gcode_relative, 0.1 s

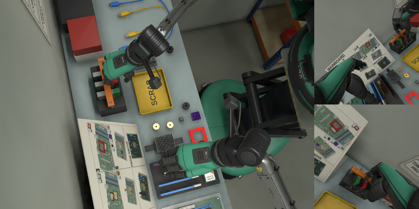R 637 -71 153, 0 0 -100, 99 10 0, 18, tips 15 23 125, 16 69 126, 6 44 74, -10 40 66, -21 39 59. L 483 185 246, 0 0 -100, -100 0 0, 96, tips 15 12 123, 21 -106 124, 4 -106 125, -12 -107 122, -28 -104 102. Base. Camera 612 240 1026, -9 -25 -96, -99 14 6

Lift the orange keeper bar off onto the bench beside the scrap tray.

T1 G91 G1 X13.0 Y-4.5 Z-4.0 A0.0 B-0.1 C0.1 S17.8
